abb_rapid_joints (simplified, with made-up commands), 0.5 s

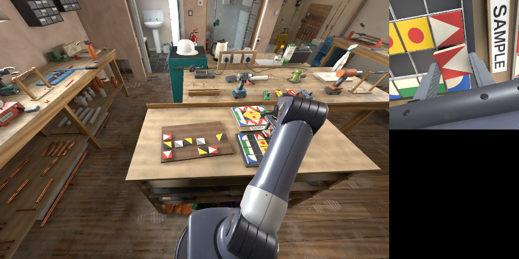R joints 31 58 51 0 71 49, 578 -309 64, 1 -1 -100, 99 17 1, 47. Torso joints 508. Base. Camera 22 152 674, 69 -1 -72, -1 -100 0
MoveAbsJ [30.8,57.5,51.1,-0.2,70.7,49.5], v10, fine, tool0;
g_MoveTo 47.0;
Set_torso [507.9];
Set_base [0.0,0.0,0.0];

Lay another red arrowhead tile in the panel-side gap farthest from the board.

MoveAbsJ [31.6,58.8,51.0,-0.6,69.4,56.8], v40, fine, tool0;
g_MoveTo 41.2;
Set_base [-0.2,-0.2,0.0];
